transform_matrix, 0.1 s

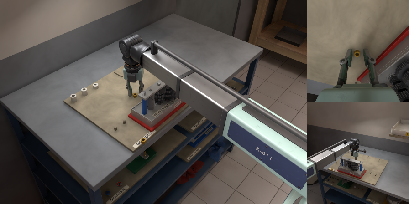R 826 -120 32, 0 -5 -100, -81 -58 3, 32. Base. Camera 125 540 826, 50 -55 -66, -73 -68 1
matrix: 0.581 -0.814 0.000 0.826 -0.813 -0.580 -0.048 -0.120 0.039 0.028 -0.999 0.032; gripper: 0.032
base: 0.000 0.000 0.000

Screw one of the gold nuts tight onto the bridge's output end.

matrix: 0.581 -0.814 0.000 0.825 -0.813 -0.580 -0.048 -0.120 0.039 0.028 -0.999 0.032; gripper: 0.008
